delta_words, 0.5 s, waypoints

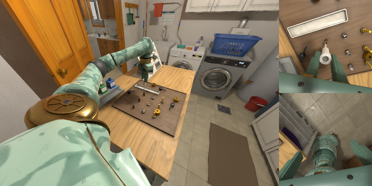R 355 230 23, 0 100 0, 57 0 -82, 110. L 35 334 559, -1 100 0, 50 1 -86, 25. Base. Head 55 39. Camera 490, 0 63 78, 100 0 0

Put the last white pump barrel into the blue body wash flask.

R right 0 L left 53 up 68 away 70 ccw 1 close 3 B500500500
